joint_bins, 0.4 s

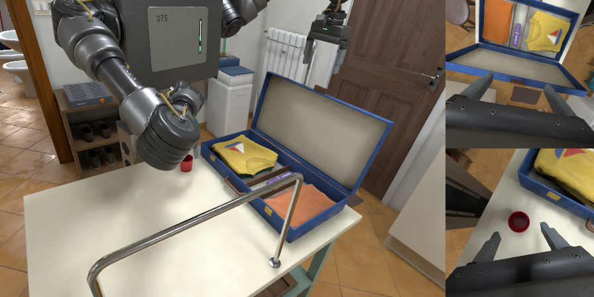R joints 68 4 -113 138 -66 -37 -85, 172 -23 93, -19 32 -93, 87 50 0, 84. L joints 142 42 -127 119 -74 33 -123, 439 325 422, 0 0 -100, -98 21 0, 106. Torso joints 824. Base. Camera 787 -514 624, -55 63 -54, 72 69 7

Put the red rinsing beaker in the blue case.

117 127 124 118 131 121 117 194 128 128 128 128 128 128 128 246 128 128 128 128
